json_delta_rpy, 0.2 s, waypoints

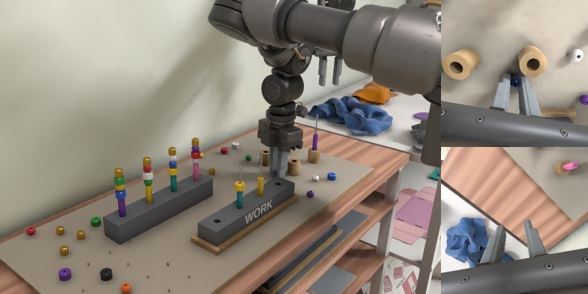R 519 -240 187, 0 0 -100, 58 81 0, 30. L 488 42 26, 1 0 -100, -96 28 0, 15. Base. Camera -70 906 521, 60 -70 -39, -76 -65 0

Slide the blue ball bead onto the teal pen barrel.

{"right": {"position": {"x": 0.3, "y": 0.8, "z": 0.3}, "rotation": {"roll": -0.3, "pitch": -0.3, "yaw": 0.1}}, "left": {"position": {"x": 0.0, "y": 2.4, "z": 16.3}, "rotation": {"roll": 0.0, "pitch": 0.6, "yaw": 0.1}, "grip": 0.09}, "base": {"forward": -0.7, "left": 0.0, "turn_left": 0.0}}
